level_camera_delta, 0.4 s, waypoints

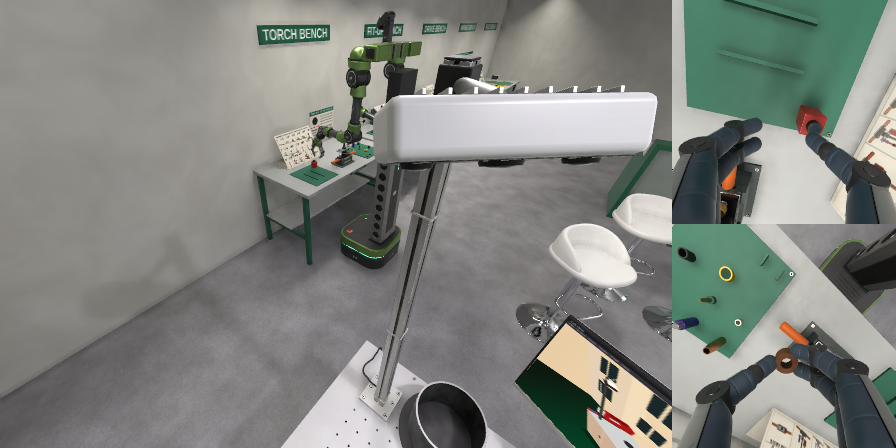R 187 855 2566, 0 100 -2, 10 -2 -99, 14, tips 0 -15 145, 12 15 146, -12 16 146. L -147 953 2285, 1 100 0, -85 1 52, 47, tips 0 32 146, 12 -32 146, -12 -31 146. Base. Camera 1866, 1 59 81, 100 -1 0

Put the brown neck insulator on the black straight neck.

R389402382497491500486t500513495i500490496m500488495 L500500500500500500499t500500499i500500500m500500500 B500500500
